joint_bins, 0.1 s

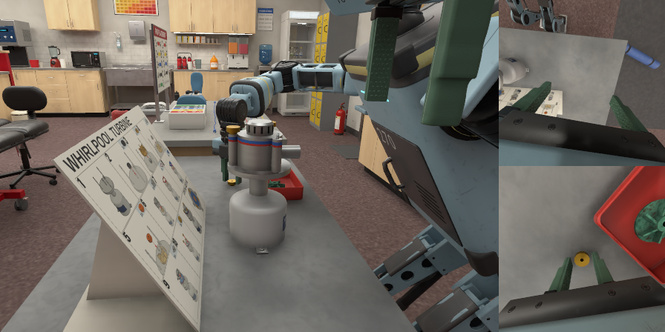R joints 122 47 -106 108 86 -75 0, 491 -226 22, 0 1 -100, -88 47 0, 37. L joints 60 121 1 122 131 -100 28, 295 417 348, 0 0 -100, 0 100 0, 110. Torso joints 345. Base. Camera 408 682 375, 3 -95 -32, -100 -4 1

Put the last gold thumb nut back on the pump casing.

128 128 128 128 128 128 128 86 128 128 128 128 128 128 128 255 128 128 128 128
